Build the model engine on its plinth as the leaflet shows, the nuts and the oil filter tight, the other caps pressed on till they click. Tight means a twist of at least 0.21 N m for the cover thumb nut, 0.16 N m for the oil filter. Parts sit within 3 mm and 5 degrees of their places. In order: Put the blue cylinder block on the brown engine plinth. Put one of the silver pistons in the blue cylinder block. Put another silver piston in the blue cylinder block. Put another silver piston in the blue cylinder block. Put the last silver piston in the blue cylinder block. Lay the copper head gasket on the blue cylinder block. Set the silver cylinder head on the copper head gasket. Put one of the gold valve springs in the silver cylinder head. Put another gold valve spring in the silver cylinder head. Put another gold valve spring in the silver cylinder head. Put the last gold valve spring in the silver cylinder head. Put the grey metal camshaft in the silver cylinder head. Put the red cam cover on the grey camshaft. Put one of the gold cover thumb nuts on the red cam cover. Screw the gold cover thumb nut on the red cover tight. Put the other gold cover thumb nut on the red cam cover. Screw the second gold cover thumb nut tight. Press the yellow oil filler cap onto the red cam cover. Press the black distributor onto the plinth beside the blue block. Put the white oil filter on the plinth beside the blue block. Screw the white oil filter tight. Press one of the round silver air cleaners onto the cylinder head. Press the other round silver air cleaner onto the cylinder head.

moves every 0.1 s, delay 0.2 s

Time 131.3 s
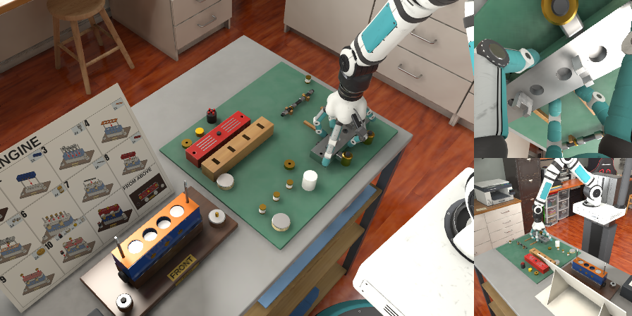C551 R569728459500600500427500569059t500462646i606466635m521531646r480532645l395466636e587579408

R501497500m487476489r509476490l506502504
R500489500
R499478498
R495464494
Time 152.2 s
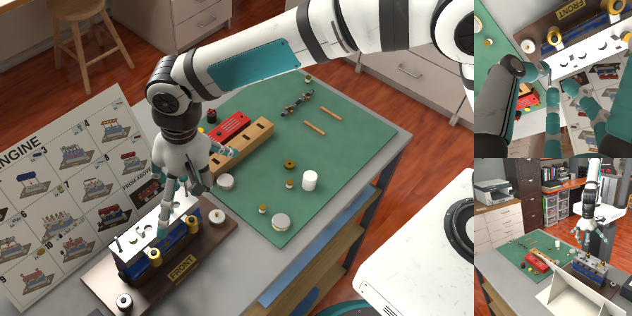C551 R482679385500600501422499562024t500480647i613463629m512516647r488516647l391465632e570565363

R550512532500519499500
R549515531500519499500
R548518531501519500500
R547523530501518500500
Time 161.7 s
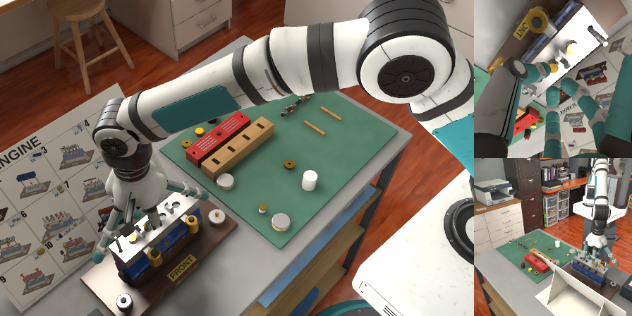C551 R456689371499600501440499580020t500482647i612464630m511514647r489515647l387463629e548580360

hold
hold
R506490501500498500500t500498500i502499498m501502500r499502500
R512482505500495500500
R526479512500489500500
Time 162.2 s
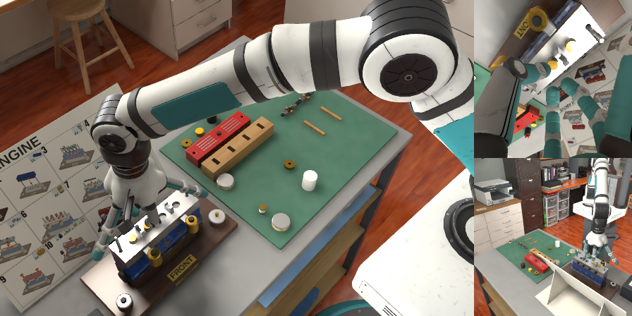C551 R458686372500600501439499579022t500481647i611464630m511515647r489515647l388464629e549579360

R540483519500482500500i501500499
R550491524500477500500
R556500527500475499500
R558508528500475499500
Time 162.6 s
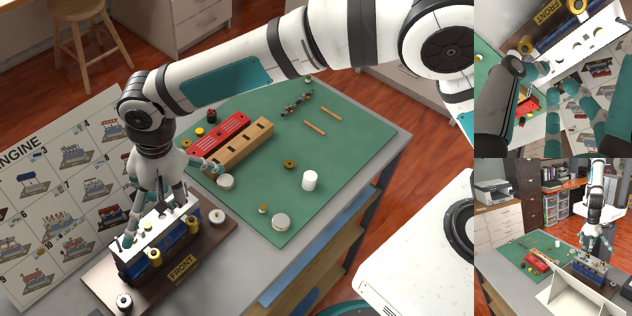C551 R472681379499600501422499562024t500480647i612464630m512516647r488516647l388464629e561570361

R557514528500475499500i502499498
R554521527500475499500
R552527525500476499500
R548535523500479499500
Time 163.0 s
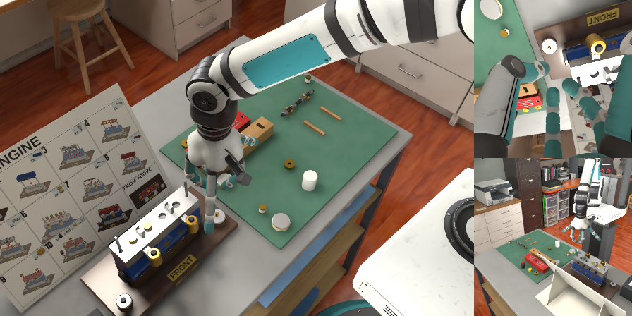C551 R499688393500600500403500525024t500480647i613463629m512516647r488516647l388463629e574564364

R542542520500482499500
R531546515500487500500
R521544510501492500500
R512535505501495500500
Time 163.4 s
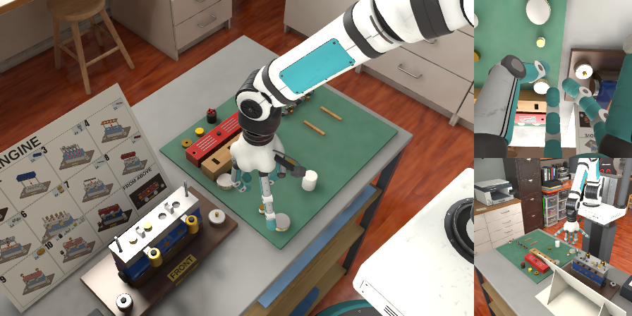C551 R513705400500600499400500503024t500480647i613463629m512516647r488516647l388463629e573565370

R506523502501497500500
R503511500
hold
R501499500500500500500
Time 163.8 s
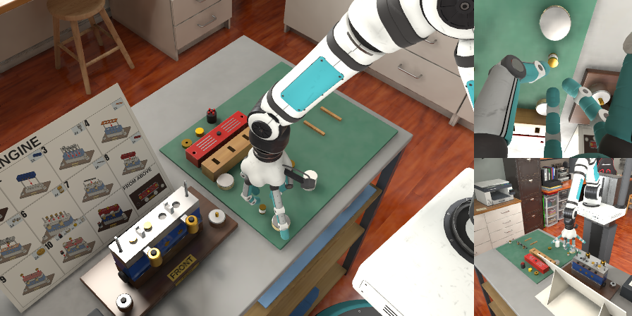C551 R516716401500600500400500497024t500480647i613463629m512516647r488516647l388463629e567569374

R501498500
hold
hold
hold
R501509500500500501500
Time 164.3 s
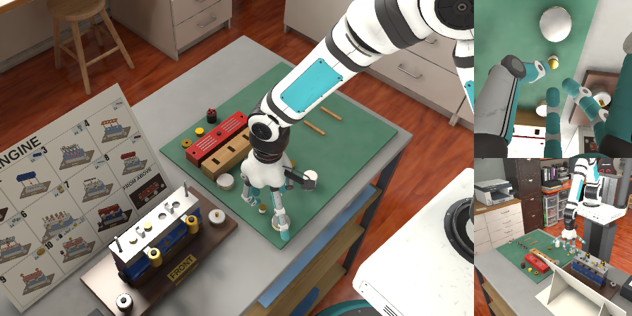C551 R516716401501600500400501497024t500480647i613463629m512516647r488516647l388463629e567569374

R501519500
R501523500
R501521500
R501516500
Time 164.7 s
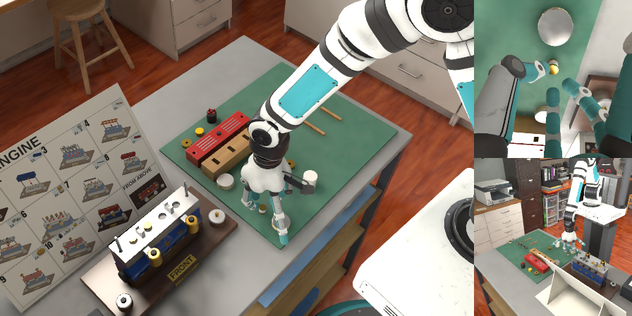C551 R516723401500600500400500497024t500480647i613463629m512516647r488516647l388463629e562572377

R502511500
R502506500
hold
hold
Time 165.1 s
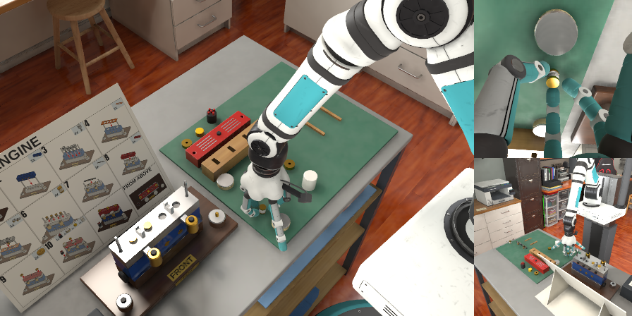C551 R516728401500600500400500497024t500480647i613463629m512516647r488516647l388463629e559576379

Rt500503500m498498500r502498500
Rt500506500m496495500r504495500
Rm496495499
Rt500506499m496494499r504495499
Rt500506499m496495499r504494499
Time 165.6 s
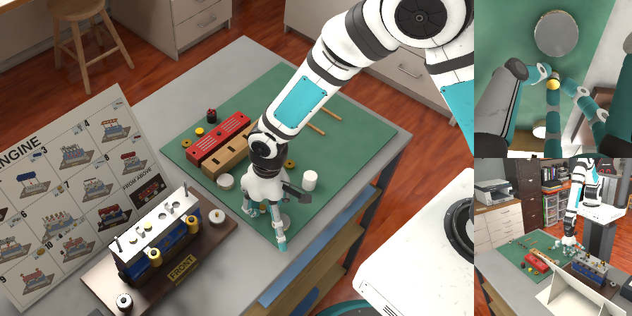C551 R516728401500600500400500497015t500485647i613463629m509513647r491513647l388463629e559576379

Rt500502499i499500500m499498499r502497499
Rt500504497i497501502m498497497r502497497l503501502
Ri496501503l504501504
Ri498501502l506502505
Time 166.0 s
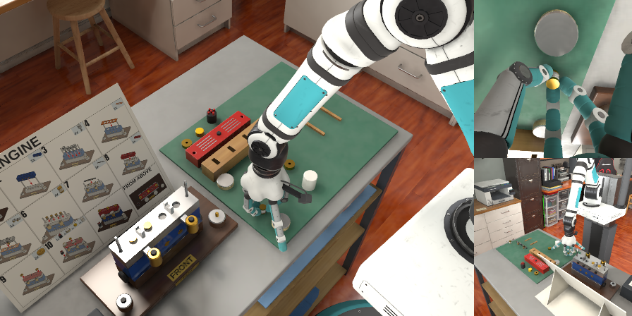C551 R516728401500600500400500497012t500486647i610464632m508511647r492511648l389464630e559576379

Rl506502505
hold
R501497500i500500499r502497499l504501503
R501490500
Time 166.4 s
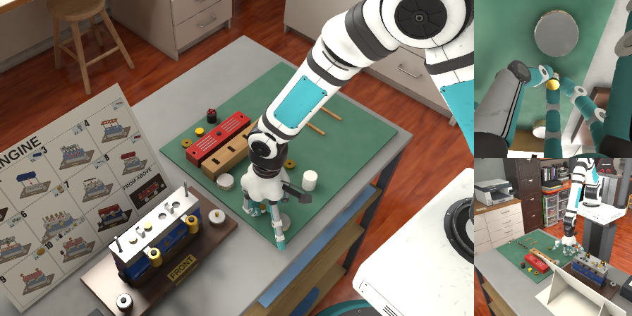C551 R516728401500600500400500497012t500486647i607465634m508511647r492512647l395466636e559576379

R500479499
R498466498500501500500
R494455497
R488449494500502500500
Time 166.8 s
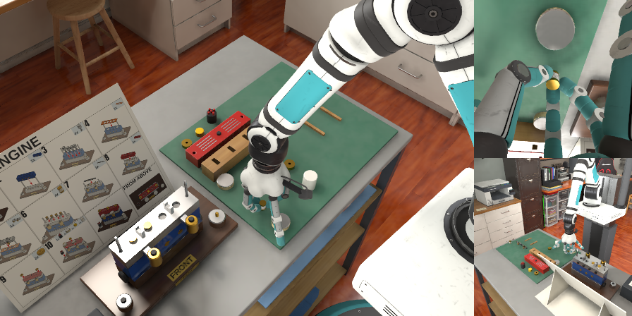C551 R516720401500600500400500498012t500486647i602467638m508512647r492512647l397466637e564571375

R481447491500504500500
R473449488500505500500
R467454486500506500500
R462460483500507500500
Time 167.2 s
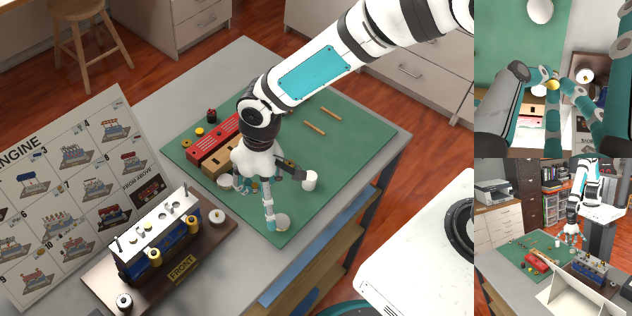C551 R507698397499600501400499503012t500486647i602467638m508512647r492512647l397466637e574564367

R457466481499508500500
R453475480499508500500
R450483479500509500500
R448494477500509501500
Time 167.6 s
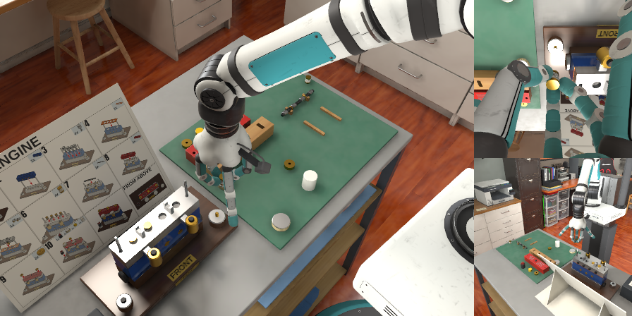C551 R486683388500600500401500516012t500486647i602467638m508512647r492512647l397466637e570565364

R450505478499508501500
R460519482499506501500
R472528488500504501500
R486526493500503501500
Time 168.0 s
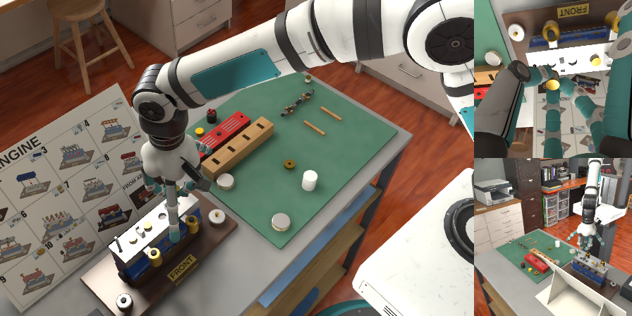C551 R466687379500600500404500527012t500486647i602467638m508512647r492512647l397466637e555574363

R496518498500502501500
R501509500500501501500
R502503500
hold
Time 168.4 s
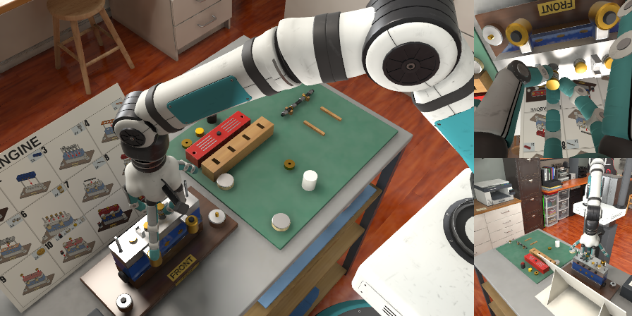C551 R463694378500600500404500529012t500486647i602467638m508512647r492512647l397466637e549579363

hold
R501500500
R502501500
R502502500
R502503500
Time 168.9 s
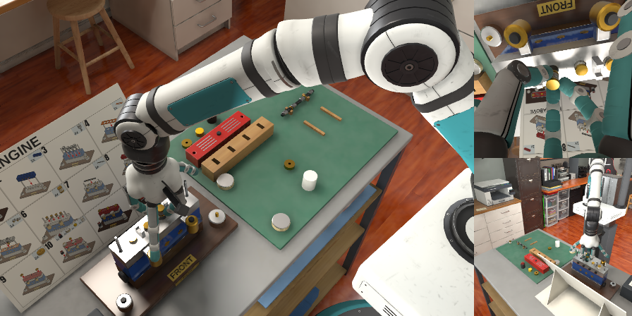C551 R463695378500600500404500529012t500486647i602467638m508512647r492512647l397466637e549579363

R501503500
R501503500
R501504499
R502504499
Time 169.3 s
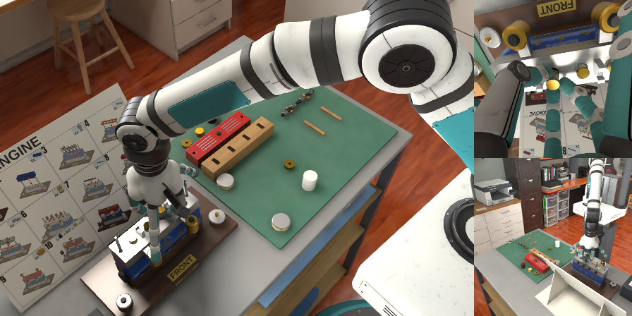C551 R463697378500600500404500529012t500486647i602467638m508512647r492512647l397466637e548580363

R502503500
hold
hold
hold
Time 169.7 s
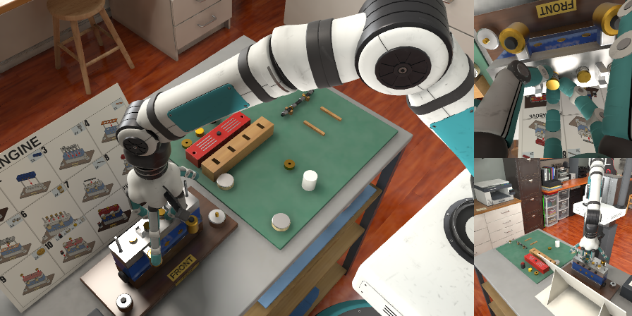C551 R463698378500600500404500529012t500486647i602467638m508512647r492512647l397466637e548580363

Rt500502499i502499498m499499499r501498499
Rt500499500i501500500m500499500r500499500
Rm500501500r500501500
Rm500501500r499501500
Rt500500499m501501500r499502500
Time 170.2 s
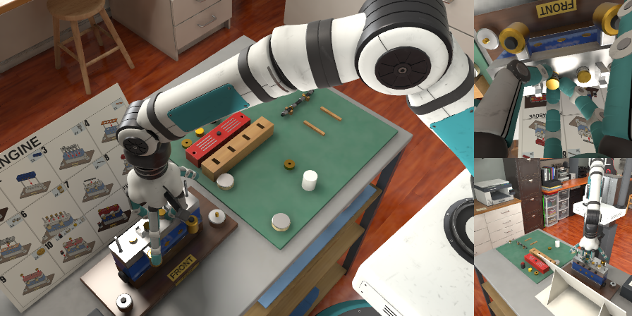C551 R463698378500600500404500529013t500484647i602467639m509512647r492512647l397466637e548580363

Rt500499500m501501500r499502500
Rt500497500m502502500r498503500
Rt500498500m501502500
Rl498499499
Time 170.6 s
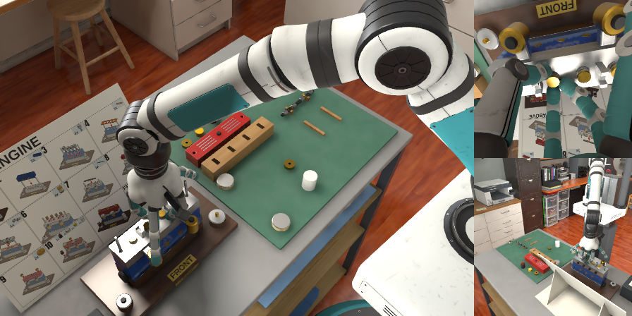C551 R463698378500600500404500529018t500483647i603467638m510514647r490514647l397466637e548580363

Ri506498496l494498496
R502493500i507498494l494498495
R502483500
R502477500i504499496r500499500l496499497
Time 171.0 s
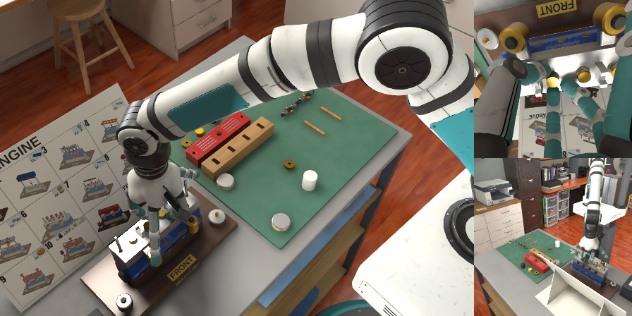C551 R463697378500600500404500529020t500482647i607465635m510515647r489515647l393465634e548580363

R501476500i504499497
R501482499l496499497
Ri504498497l497499497
Ri504498496
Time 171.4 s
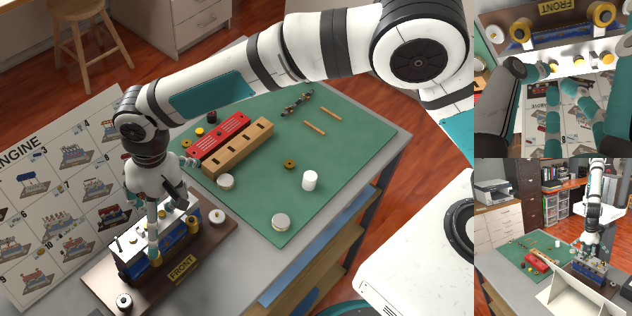C551 R463688378500600500404500529019t500482647i609465633m510515647r489515647l389464631e552577362

R502499500l497499497
hold
R503494503500501500500t500498500m502501500r499502500
R506487507500502500500
R513482517500504501500m501501500
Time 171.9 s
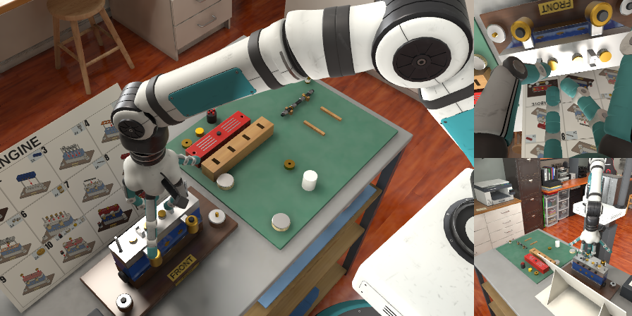C551 R463688378500600500404500529020t500482647i611464631m510515647r489515647l389464631e552576362

R522482530500507501500t500499500
R529483541500509500500
R533487547500511499500
R535491550500512500500
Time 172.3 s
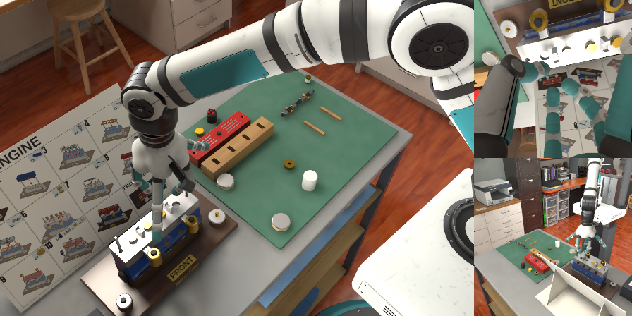C551 R469682388499600500407499537023t500480647i611464631m512516647r488516647l388464630e560572366

R535495551500512500500
R536497551500512500500
R536498551500512499500
R535499552501512499500
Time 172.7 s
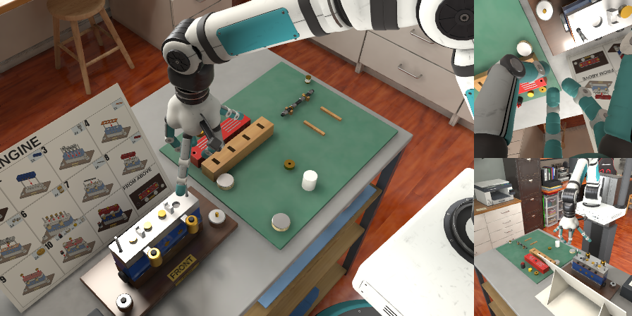C551 R486678413499600499416499555023t500480647i611464631m511516647r488516647l388464630e568568372

R535501552501512500500
R536503551500512500500
R536504551500512500500
R536505551501512499500
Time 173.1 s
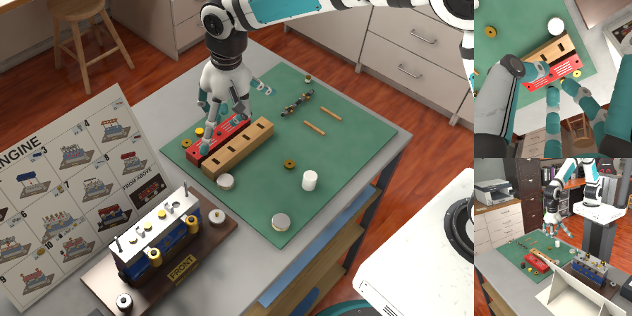C551 R499679432499600500426500567023t500480647i611464631m511516647r488516647l388464630e572568380

R535505551501512499500
R535507551501512500500
R535509550501512500500
R536510550501512500500
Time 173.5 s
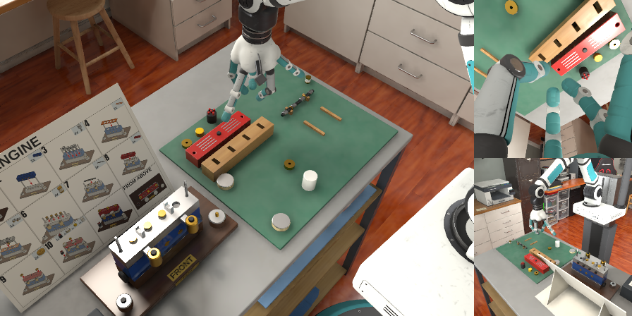C551 R514682455500600499439500580023t500480647i611464631m511516647r488516647l388464630e575571390

R535510550500512500500
R535512550500512500500
R534515550501511500500
R534518549501511500500
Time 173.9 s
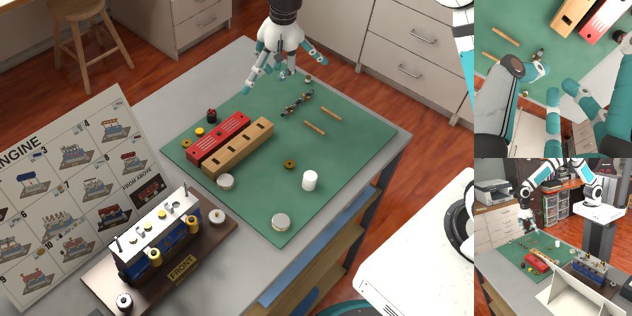C551 R529686477499600499455501589023t500480647i611464631m511516647r488516647l388464630e578578402

R533520548501511500500
R532524546501511500500
R531529544501511499500
R527533538501509499500
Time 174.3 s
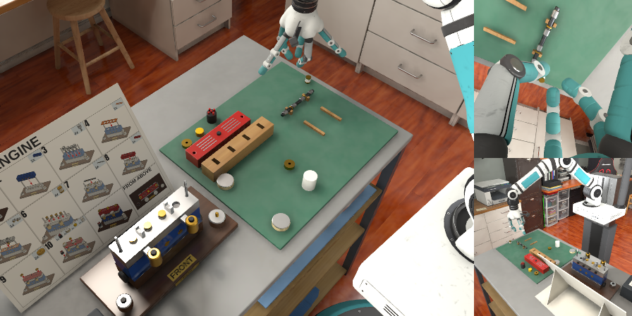C551 R543695498499600499470500596023t500480647i611464631m511516647r488516647l388464630e581590416

R520537530501506500500
R513534519501503500500
R506526508501502500500
R502515502501502500500
